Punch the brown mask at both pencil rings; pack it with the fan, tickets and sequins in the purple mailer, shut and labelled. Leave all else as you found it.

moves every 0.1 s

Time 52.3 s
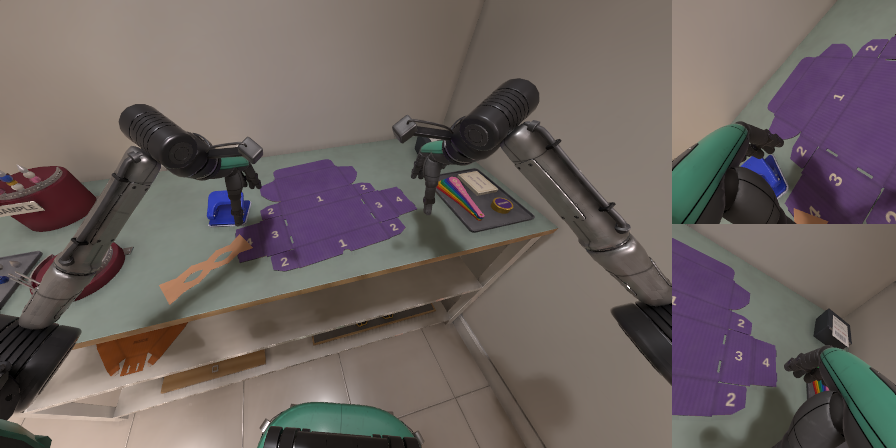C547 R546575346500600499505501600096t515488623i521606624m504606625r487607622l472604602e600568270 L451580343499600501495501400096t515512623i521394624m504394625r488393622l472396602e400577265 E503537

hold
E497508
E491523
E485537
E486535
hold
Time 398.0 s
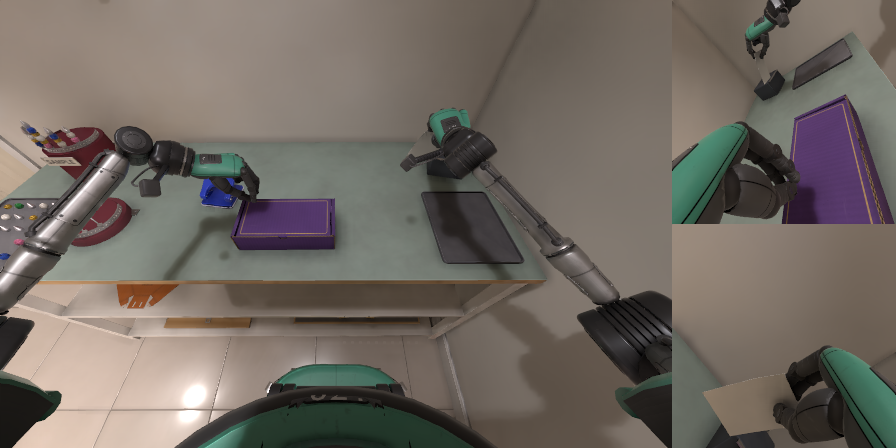C552 R564582385527575560481443580000t514545622i523558625m506555626r490543556l478542551e600579266 L448597347524597509410526466000t515457624i524449625m506450625r490459560l478460554e392572259 E500546

R449502476501476502500
R449502476501476502500
R449501476501476502500t500509496i500495498m500493497
R449501476501476502500
R450501477501476502500
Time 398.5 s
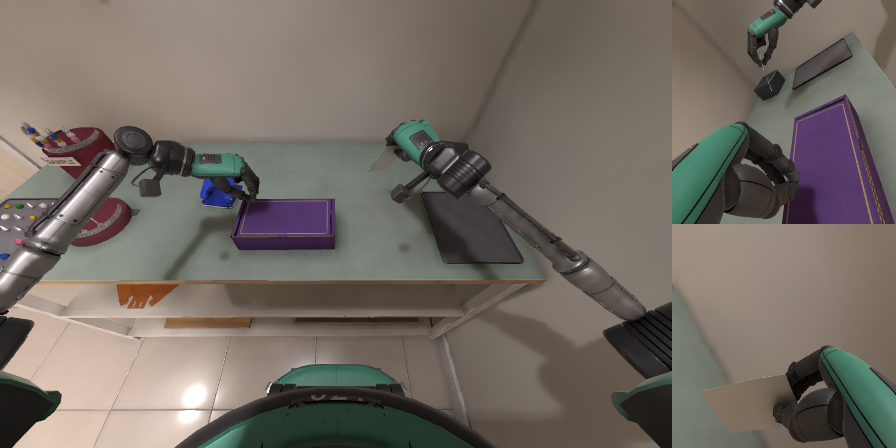C552 R536583372498574567451441564000t514545623i523558624m506555626r490543556l478542551e605577261 L448597348524597509410526466000t515457624i524449625m506450625r490459560l478460554e392572259 E500546

R450501477501476502500
R450501477501476502500
R450502477501476502500
R449502478501476502500
R449501478501476502500
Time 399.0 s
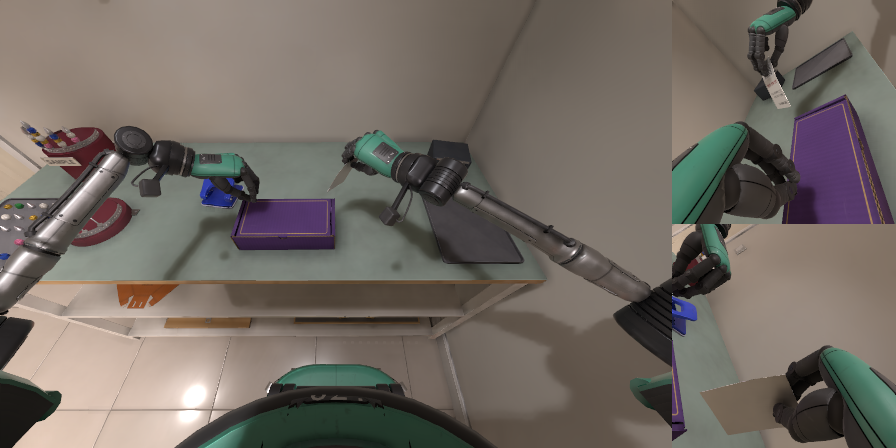C552 R509583361469572562431438537000t514545622i524558624m507555626r490543556l478542551e606570267 L448597348524597509410526466000t515457624i524449625m506450625r490459560l478460554e392572259 E500546

R450501478501476502500
R450502478501476502500
R451502479501476502500
R452504481500478502500e477439544
R455512487500484503500e469468534
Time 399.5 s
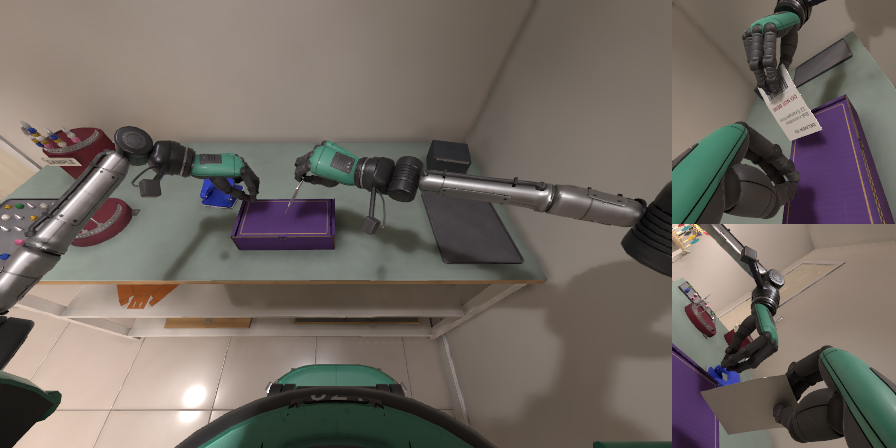C552 R482584350444569546424435505000t514545622i524558624m507555626r490543556l478542551e600548286 L448597348524597509410526466000t515457624i524449625m506450625r490459560l478460554e392572259 E500546

R456519489500488505500t499508497i499497499m500495497
R471516494500494504500t499509496m499494497
R489505498t499506498i499498500m499496498
R499500499
hold
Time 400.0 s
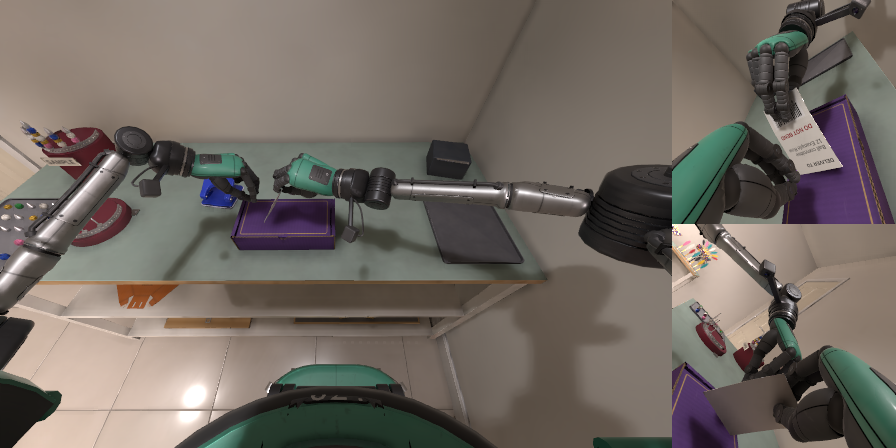C552 R471589347438566542427432500000t514545623i523558625m506555626r490543556l478542551e590549292 L448597348524597509410526466000t515457624i524449625m506450625r490459560l478460554e392572259 E500546

R500501500
R501508502500499503500
R503516502500499506500
R506519502500499506500
R508519501500500505500 L501500500
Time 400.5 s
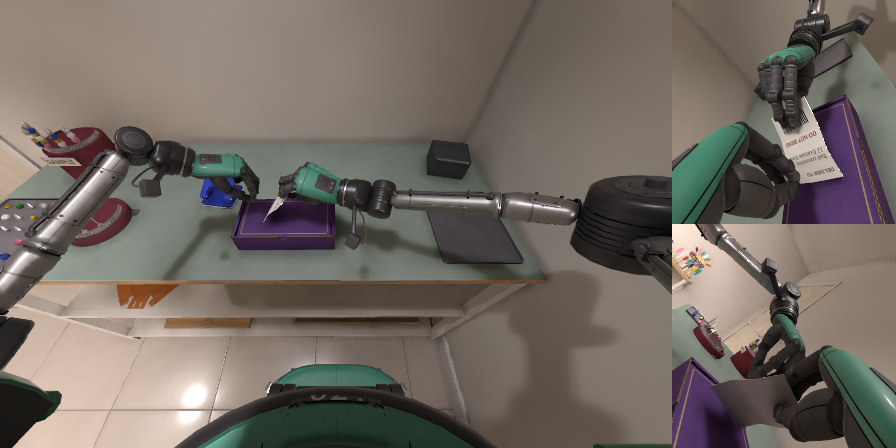C552 R473594348434563541431428499000t514545623i523558625m506555626r490543556l478542551e589552292 L448597348524597509410526466000t515457624i524449625m506450625r490459560l478460554e392572259 E500546

R509519500500500505500t502506498m500493497 L507506499
R510520499500500505500 L514513499
R510519499500500505500i500497499 L518517499
R510519500500500504500m500495498 L519518500
R509519500500500504500 L515520500500499500500
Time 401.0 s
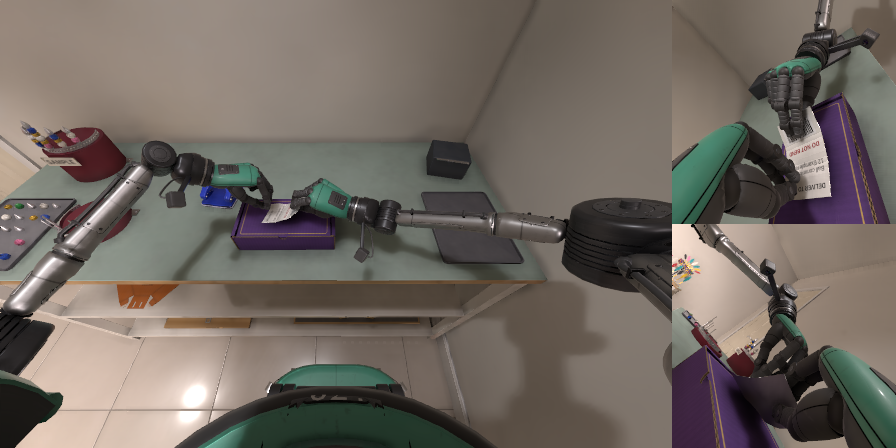C552 R478605348428556541438421499000t515544623i523558625m507554626r490543556l478542551e589559289 L455605348524597509410526466000t515457624i524449625m506450625r490459560l478460554e395575259 E500546

R508518499500500505500 L511522499
R505512499 L506517499
L502512500
L500510500t500492497i498504498m500504498r499500501l500500501
R500500500499500500500t500508497i500501500m499494497 L500511499t502479490i497511495m499511494
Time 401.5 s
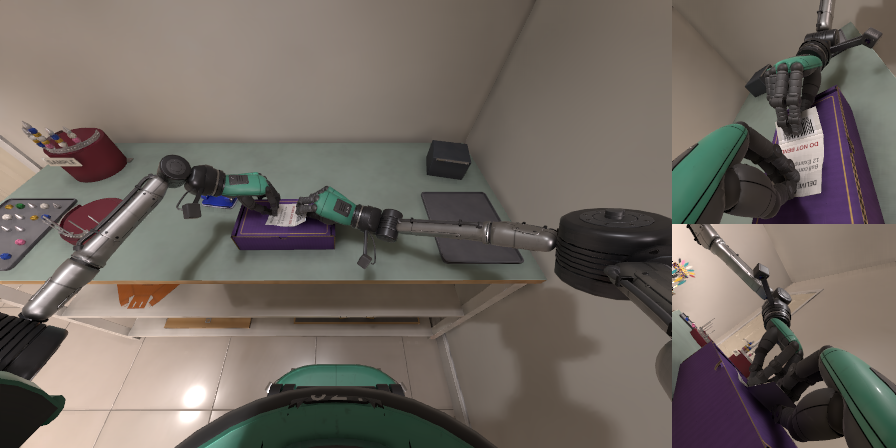C552 R480609349426553541441419498000t515544624i523556624m507555626r490543556l478542551e588562289 L457611348524597509410526465000t516456623i524448625m506450625r490459560l478460555e397578259 E500546

L500511500t504467481i495518491m498517489r500499499l500500499
Rt501508497i500499499 L500511500t505466480i495518491m498518489r500499497l501499498
Rt501504498i501500500m499496498
Ri500501500r500500501l501500501 Lr500499497l500499498
Rt501506498i500500501 Li495519490l500499498
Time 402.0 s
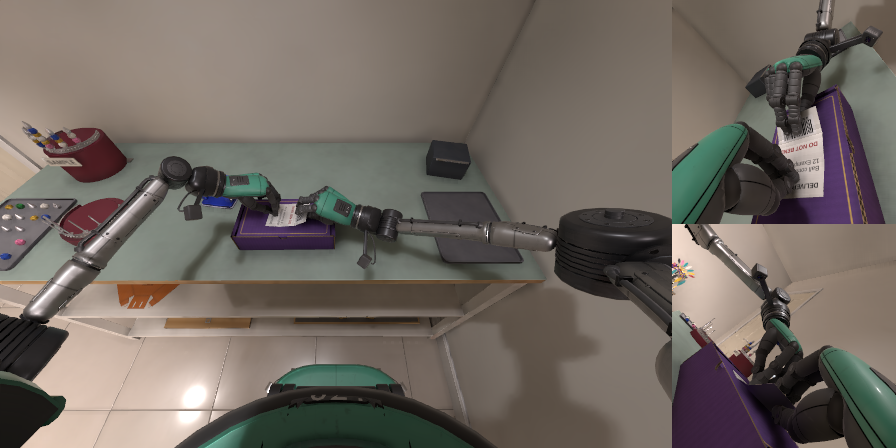C552 R480609349426553541441419499000t515543623i523557624m506554626r490543556l478542551e588562289 L458611348525596510410527466000t516451622i523448625m506451623r490458557l478458552e397578259 E500546

Rt501505499
R499501502m500497499r500499501 Lr500499499
R499501503 Li494518491
R499501503t500505498l500499501 Li494517491
hold
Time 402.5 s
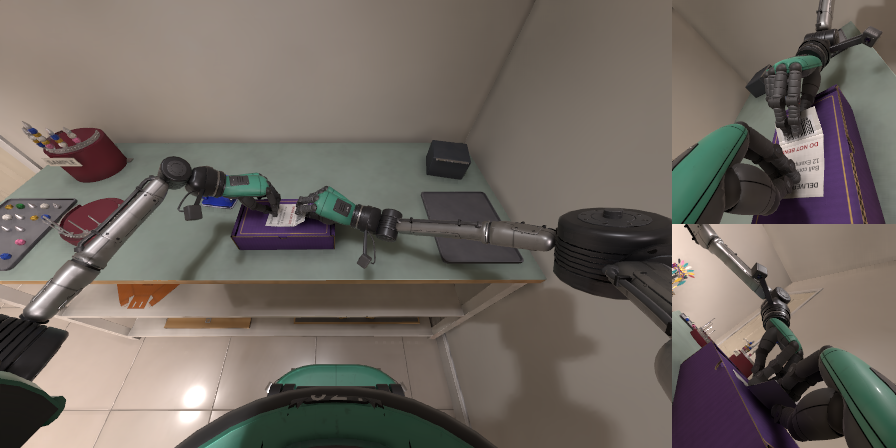C552 R479610349426553541441419499000t515544624i523557625m506555626r490542558l478541552e588562289 L458611348525596511410527466000t516451622i525449625m506451623r490457556l478458551e397578259 E500546

Rt500506498i500500499m500495498
Rt500504498m500496498
R499500502t500502499m500498499 Lt504472483i494516492m498515491r499500499l500500499
R498499501t500501500i500500501m499500500 Lt502480488i496512494m498511494r499499498l500499498
R497498500t500499500i500501501m500501500 Lt501488493i497507497m498507497
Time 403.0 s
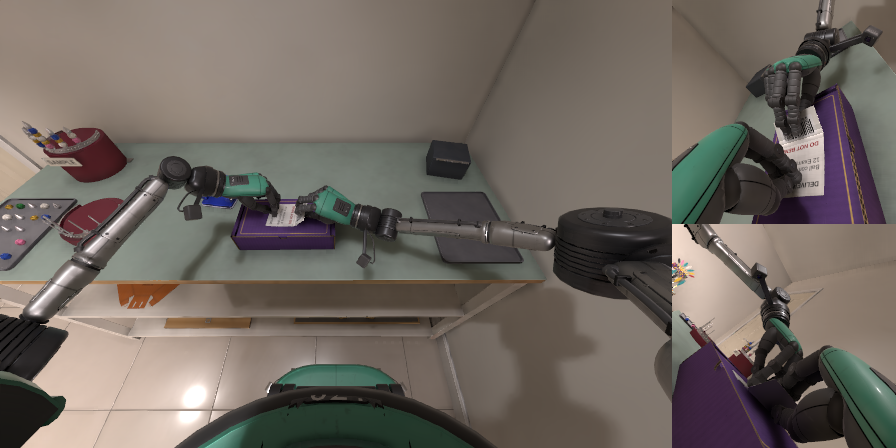C552 R479609349426553541441419499000t515543624i523557625m506556626r490542558l478541553e588562289 L457611348525596511410527465000t518451621i527450625m508451624r489456555l478457550e397578259 E500546

Rt500499500i500502501m500502500 Lt499496497i497503499m497503499r500499498l500499498
Rt500498500i500503500m500502500 Lt498505501i498499501m497499502r500499498
Rt500497500i500503500m500503500 Li500499501r500500501l500501501
Rt500489500i500508500m500508499r500500502l500500502 Lt501492496i498506498m500504500r500502504l501502504
Rt501486500i500506500r500499505l501499504 Lt503477488i496513493m500510495l501502504
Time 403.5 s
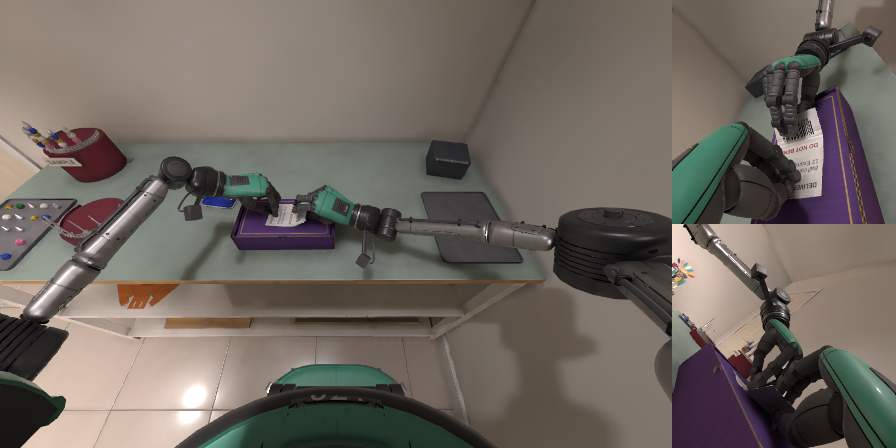C552 R479609349426553541441419499011t515536623i523564625m506562625r490542559l478540554e588562289 L458611348525596510410527466000t516452621i525449626m504453623r490458557l478458551e397578259 E500546

Rt501486500i500503500r500499504l500500503 Lt504469482i494518491m499514492r500501502l501501502
Rt501488501i500499500m500501500r500500503l500500503 Lt504471482m498514492r500499499l501500500
Rt501488502r500500502l500500502 Lt502471482m497513493l500500499
Rt501488502r500500502 Li495519490
Rr500500502l500500501 Li495520490
Rt501488503r500500502l500500501 Lr500500499
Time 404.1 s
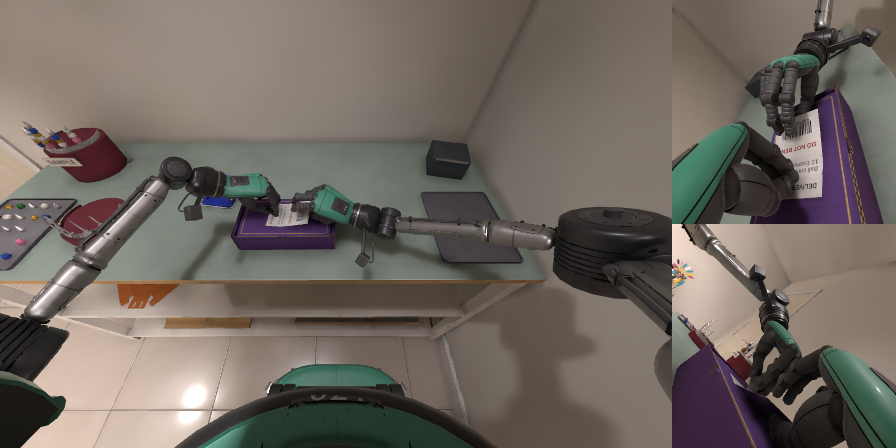C552 R478608349426553541442419499017t515532622i523564625m506564625r490541564l478540558e587562289 L458611348525596510410527466000t516450621i523447626m506454622r490457557l478459552e397578259 E500546

Rt501487503r500499501 Li496520490
Rr500499501 Lt502478487i497516493m498509496r500499498l500499498
Rt501486503l501499501 Lt501486492i498511496m498506498r500499498
Lt498494496i497505499m498501501r500499498l500499498
Rt502486503 Lt497504500i497499501m499497503r500499498l500499498
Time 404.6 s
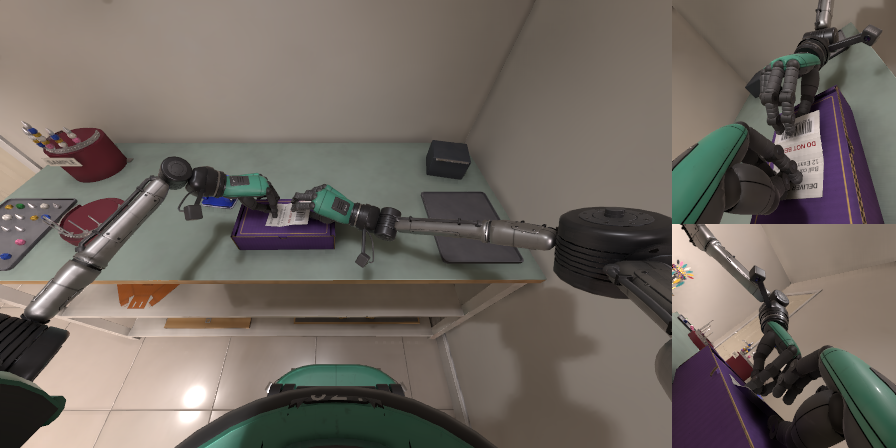C552 R478608349425553541442419499018t515531624i523564625m506564625r490540566l479539559e588562289 L458611348525596510410527466000t515444618i526451625m504458621r490456554l477458549e397578259 E500546

R502505502 Lt498513504i499497501m501493504r500499500l501500500
R509505502500500498500t502486502 Lr500501503l501501503
R516504502500500497500 Li501498501m500493504r500502504l501502504
R520504502499500497500t501485502e512490498 Lt497511503r500502504l501502504
R520504502499500497500e512489498 Li501498501r500501503l501501503
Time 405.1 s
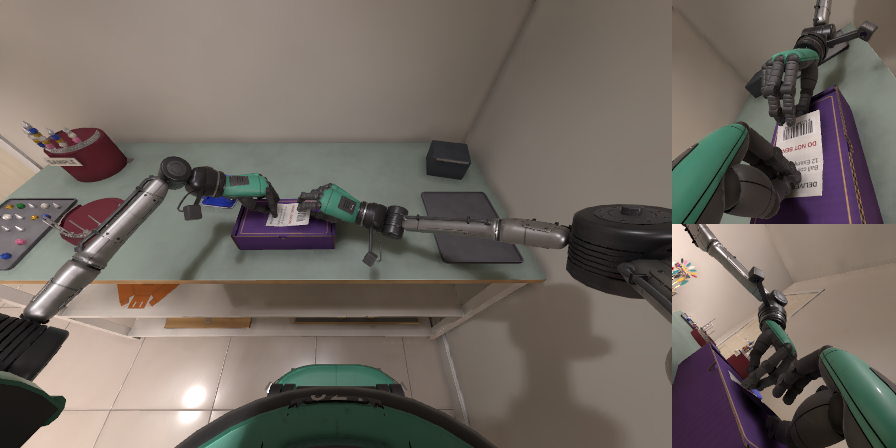C552 R482607349427554541440420498019t516530625i523564625m506564625r490540566l479539559e591559289 L458611348525596510410527466000t516447618i525449626m505457621r490458557l478459552e397578259 E500546

R520503502499501497500e512490497 Lt496511503i501497501
R520503502500501497500 Lt496510503i501496501r500500501
R520502502500500497500 Lt496510503i502496501r500500501
R519502502499500497500t499487501
R512502502499500498500 Lt495510502i502495501m499492505
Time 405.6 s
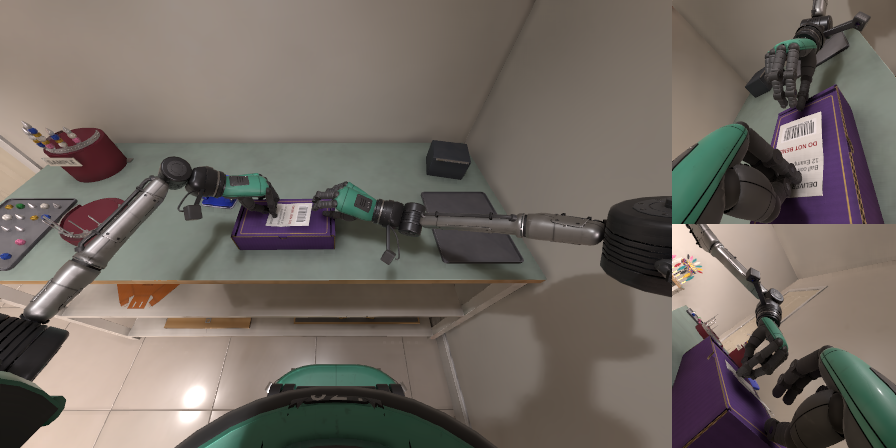C552 R493607349429557541437423499022t516527625i523564625m506564625r490540566l479539559e597555286 L458611348525596510410527465000t516449617i526450626m505458621r490458560l479460554e397578259 E500546

R505503502t499489501 Lt495510502i502495501
Rt499490501
Rt499491500 Lm499492506
Rt499492500
R501506501
R499509501t499493501 L500508500
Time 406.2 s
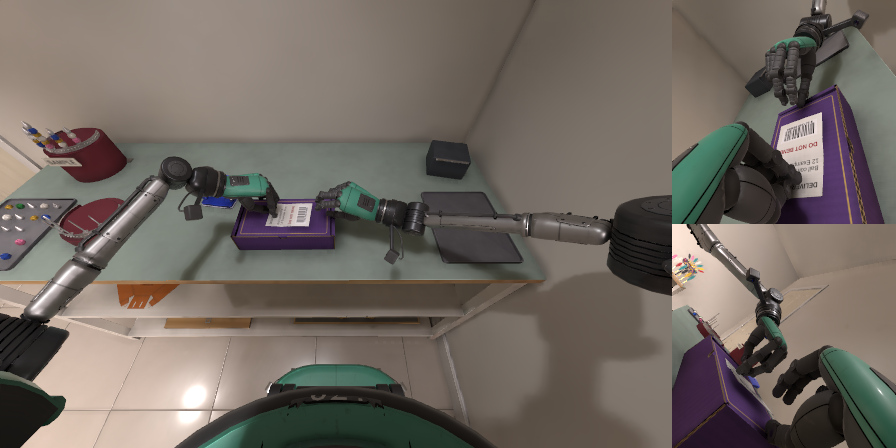C552 R494607349429558541436423499022t515527624i523564625m506564625r490540566l479539559e598554286 L458611348525596510410527465000t515451616i526451625m505459620r490458560l479460554e397578259 E500546

R498511501t499493501 L507508500m498491506
R497512502t500492502 L516508500
R497511502 L522508499
Rt503489503 L523508500
Rt504486503 L522508500m498490507
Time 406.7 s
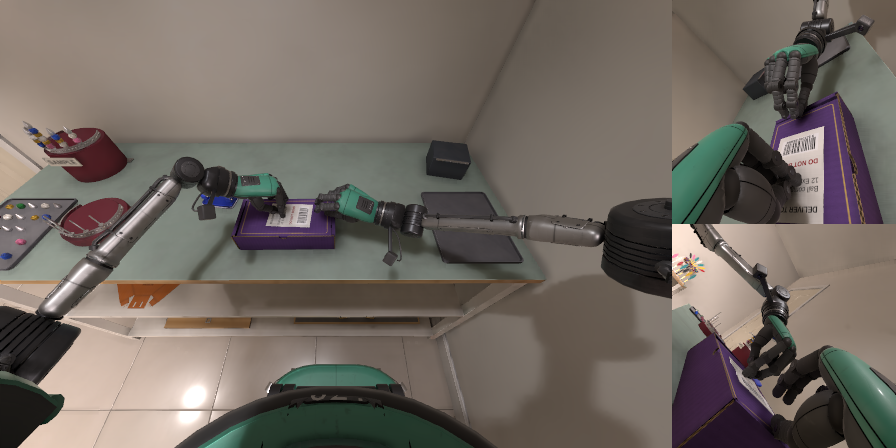C552 R493608349430558542436423499016t512533623i523564625m506564625r490540566l479539559e597555287 L464611348524597510410526465000t515451616i525453625m505459621r490458560l479460554e400580261 E500546

L523508500m498490506
Rt505484503 L523508500
Rt506483503 L523508500
L522507500
R499508501t506482503 L520507500m497489507
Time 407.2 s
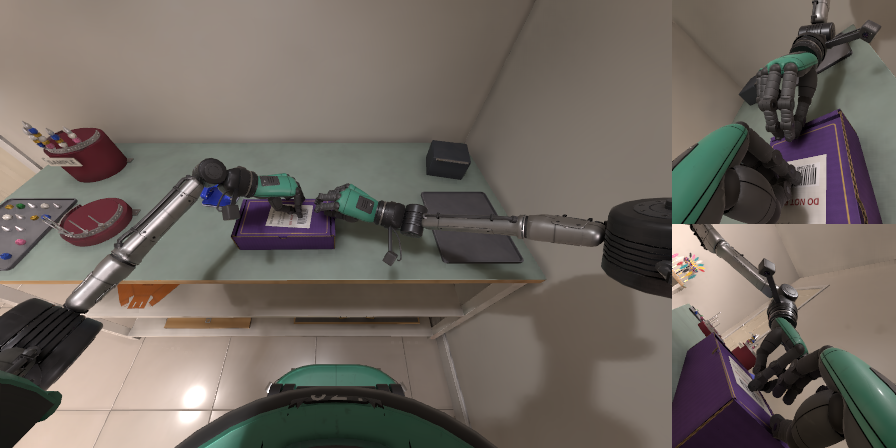C552 R493608349430558542436423498016t513533624i523564625m506564625r490540566l479539559e597555287 L475611348524597510410526465000t515451616i526451625m505460620r490458560l479460554e404582264 E500546

Rt506481503 L514507500
Rt507481503
Rt507480502
Rt507480502
R500507500t508477502i501503500m500502500 L500504500t496505502i503493502m497488508l500500501
R502499500t508473502i501505500m500505500 L491491499t496510502i503490502m497484508r500501501
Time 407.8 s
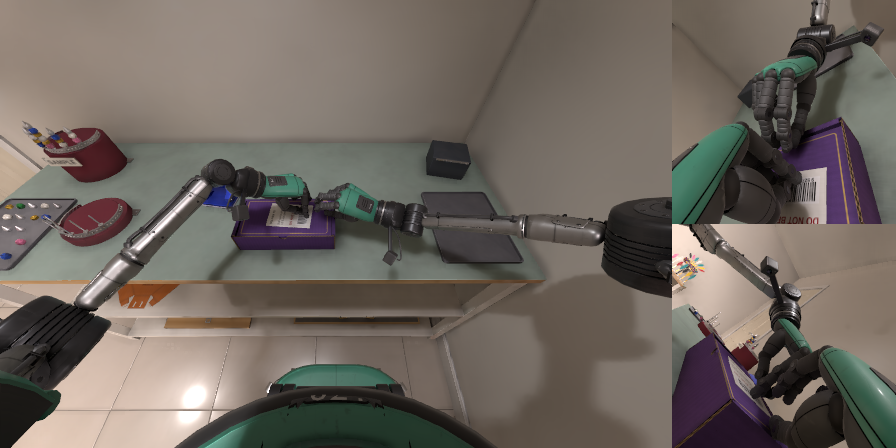C552 R493608349430558542436423498019t514531624i523565625m506565625r490540566l479539559e597555287 L479611348524597510410526465000t515451616i526450626m505460620r490458560l479460555e406582265 E500546

R504489500t509472501 L480476496t495520503i504484503m496476509r500502503l501501503
R507480500 L467470494t495525503i501482503m498475506r500502504l501502503
R508476500t503481500 L458474490t499519503i500484502m500483501l500502503
R509475500t500491500 L453478489500501500500t501510502i498491499m502492498r500500502l500500502
R510475500t495512500 L453480490t502503502i498496498m502498497r500500502
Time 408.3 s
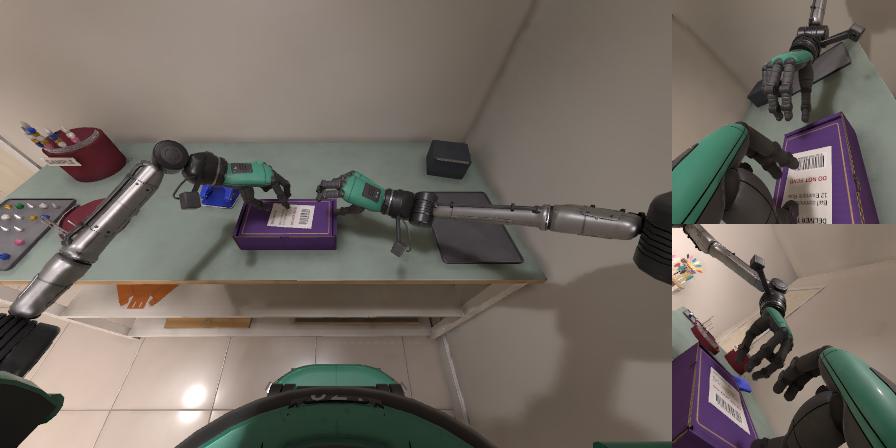C552 R496598348430558541436423499050t522504625i524569625m506569625r490540566l479539559e602549284 L461599344524597510410526466033t511478621i527430629m502429629r490460564l479462559e395576258 E500546

R512476501t494519500 L453481490t502499502i498498498l500499501e476480483
R511478501t495517499 L456482491i499499499m502500499r500499501
R507486500t497509499 L472488494t502498501i499501499
Rt499504499 Li499501499m502501499
Lt501499501
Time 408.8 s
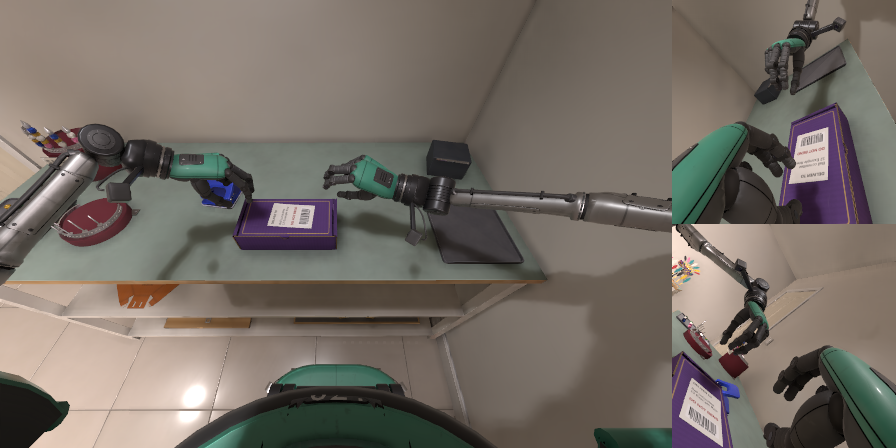C552 R501589349430558541436423499031t515523624i524569625m506569625r490540566l479539559e607543282 L444592340524597509410526466032t514477623i525430626m505430626r490460566l479461560e387568252 E500546

Rt500501500
L500500500
Lt501499500i499501499m501500499
R500500498
L500500499t501499501
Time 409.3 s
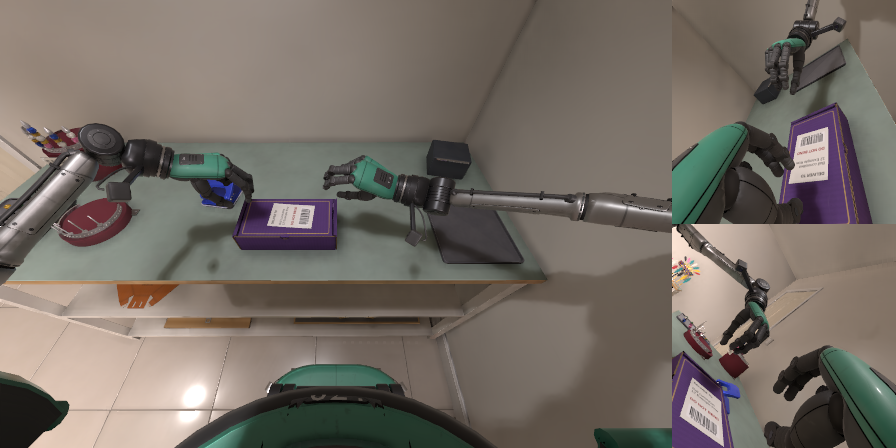C552 R501589348430558541436423499030t515524624i524569625m506569625r490540566l479539559e607544281 L444592340524597509410526466030t515476624i524431625m506431625r490459566l479461560e387568252 E500546

hold
hold
hold
hold
hold
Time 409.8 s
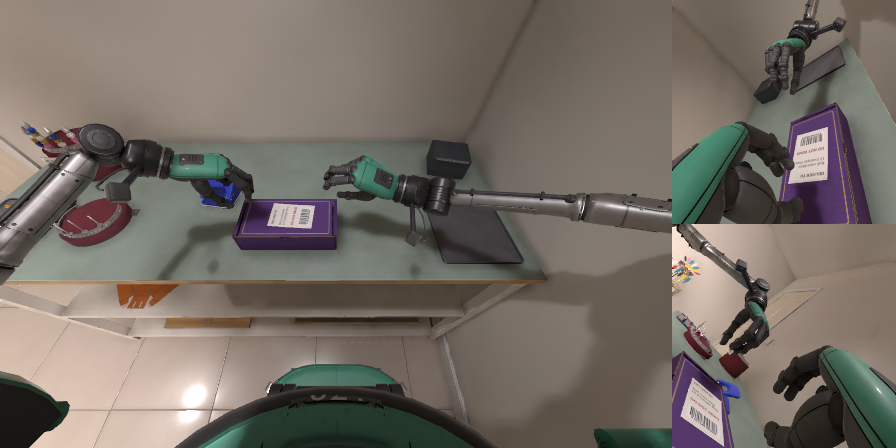C552 R501589348430558541436423499030t515524624i524569625m506569625r490540566l479539559e607544281 L444592339524597509410526466029t515475625i523431625m506430625r490459566l479461560e386568251 E500546

hold
hold
hold
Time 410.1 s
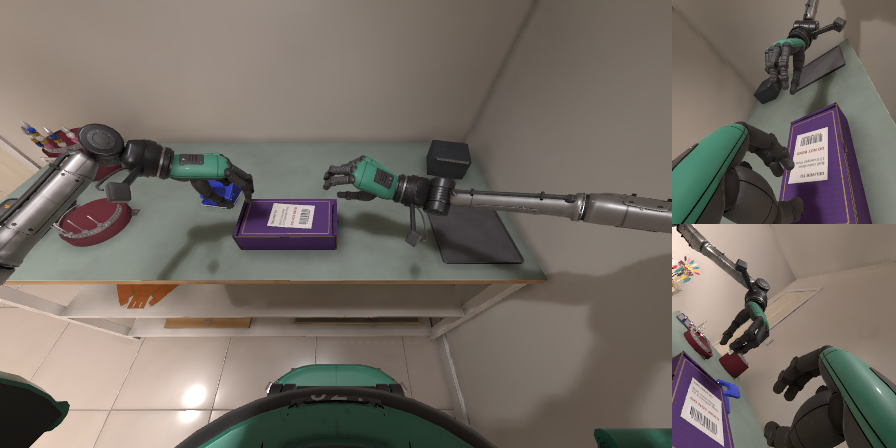C552 R501589348430558541436423499030t515524624i524569625m506569625r490540566l479539559e607544281 L444592339524597509410526466029t515475625i523431625m506430625r490459566l479461560e386568251 E500546

hold
hold
hold
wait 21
L500500500
done
